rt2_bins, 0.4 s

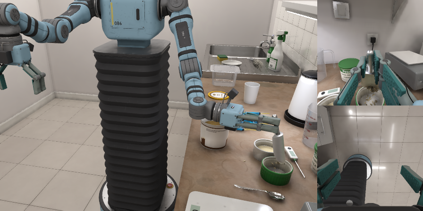R 553 -212 242, 0 0 -100, 0 -100 0, 120. L 496 567 180, 27 96 0, 96 -27 4, 14. Camera 1223 373 536, -89 -18 -41, -20 98 0

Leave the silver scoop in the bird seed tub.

0 128 128 128 128 128 128 0 122 111 148 163 111 134 254
